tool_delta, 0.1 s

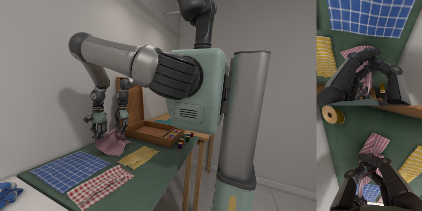R -235 347 986, -4 100 -7, 98 3 -20, 0, tips 0 6 140, 23 -16 138, 0 17 152, -23 -13 140. L -318 334 828, 1 100 0, -90 1 45, 0, tips 0 7 139, 23 16 138, 0 -5 148, -23 15 138. Base. Camera 437, 1 16 99, 100 -5 0

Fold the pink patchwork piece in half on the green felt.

R504487507499504513501t500518485i500500500m500464483r500496498 L499517506500500500500t500484490i500500500m500523488r500500499
